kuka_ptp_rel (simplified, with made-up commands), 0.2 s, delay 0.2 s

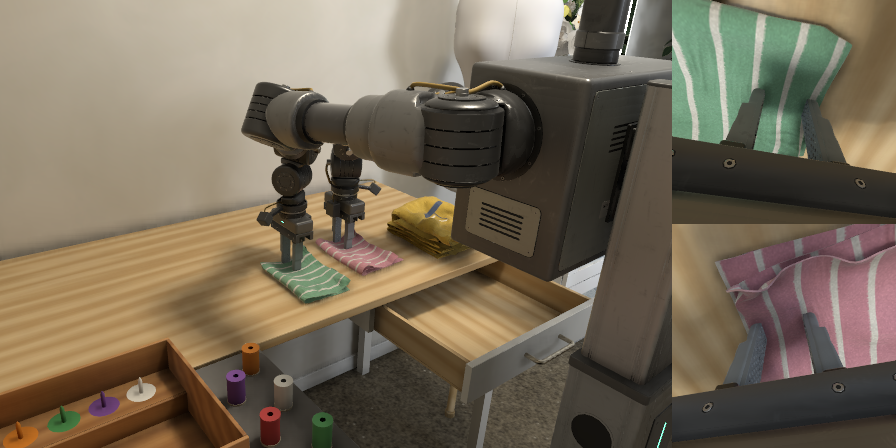R joints 82 -16 -128 30 -64 26 56, 630 -26 796, 0 0 -100, -100 3 0, 37. L joints 86 9 -118 64 -63 8 56, 605 149 796, 0 0 -100, 100 -4 0, 37. Torso joints 735. Base. Camera -378 821 1392, 71 -58 -39, -62 -78 4

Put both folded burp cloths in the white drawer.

R: PTP_REL {A1 0.05, A2 0.17, A3 0.50, A4 0.55, A5 -0.13, A6 -0.60, A7 0.15}
R: GRIP(29.7)
L: PTP_REL {A1 -0.05, A2 0.31, A3 0.13, A4 0.73, A5 0.06, A6 -0.45, A7 0.31}
L: GRIP(27.5)
